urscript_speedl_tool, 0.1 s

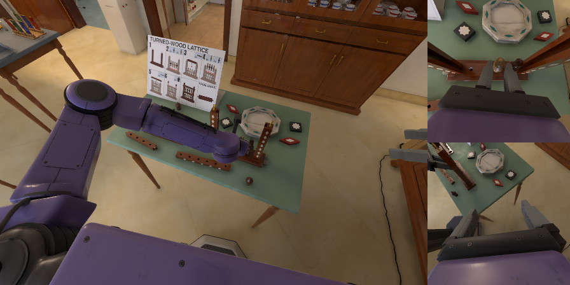R 532 408 274, -44 71 55, 79 0 62, 94. L 104 576 396, 34 73 59, 87 0 -50, 27. Base. Camera 694, 0 83 56, 100 0 0

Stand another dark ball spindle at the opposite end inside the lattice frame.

speedl(in_tool([0.000, 0.000, 0.000, 0.00, 0.00, 0.00]), a=5) # right
rq_move(0) # right
speedl(in_tool([-0.054, -0.182, -0.085, 0.17, 0.00, -0.18]), a=5) # left
rq_move(182) # left
set_base([0.000, 0.000, 0.00])
